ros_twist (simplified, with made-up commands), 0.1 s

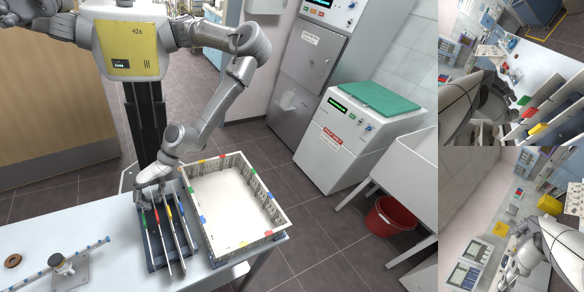R 560 -70 694, 73 67 14, 68 -72 -9, 104, tips 9 -10 133, 25 112 135, 7 113 135, -11 113 131. L 674 72 186, 32 7 -94, -21 98 0, 15, tips 16 -35 134, 25 -66 135, 6 -66 135, -11 -67 131. Camera 1061 145 787, -70 21 -68, 20 97 10

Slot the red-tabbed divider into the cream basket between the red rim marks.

right_twist: {linear: {x: 0.000, y: 0.000, z: 0.000}, angular: {x: 0.00, y: 0.00, z: 0.00}}
right_gripper: {position: 0.104}
right_thumb: {thumb_x: 0.000, thumb_y: 0.000, thumb_z: 0.000}
right_index: {index_x: 0.000, index_y: 0.000, index_z: 0.000}
right_middle: {middle_x: 0.000, middle_y: 0.000, middle_z: 0.000}
right_ring: {ring_x: 0.000, ring_y: 0.000, ring_z: 0.000}
left_twist: {linear: {x: 0.002, y: 0.014, z: -0.099}, angular: {x: 0.00, y: 0.00, z: 0.00}}
left_gripper: {position: 0.015}
left_thumb: {thumb_x: 0.000, thumb_y: 0.000, thumb_z: 0.000}
left_index: {index_x: 0.000, index_y: 0.000, index_z: 0.000}
left_middle: {middle_x: 0.000, middle_y: 0.000, middle_z: 0.000}
left_ring: {ring_x: 0.000, ring_y: 0.000, ring_z: 0.000}
